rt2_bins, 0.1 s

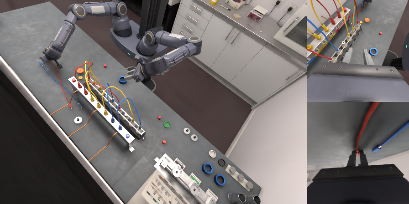R 682 -269 19, 11 -70 -70, 99 16 0, 12. L 467 354 243, 31 -64 -70, -90 -43 0, 32. Base. Camera 907 781 956, -49 -24 -84, -66 73 18

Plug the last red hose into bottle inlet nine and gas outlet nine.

0 124 125 132 128 128 128 254 128 128 128 128 128 128 180 128 128 128
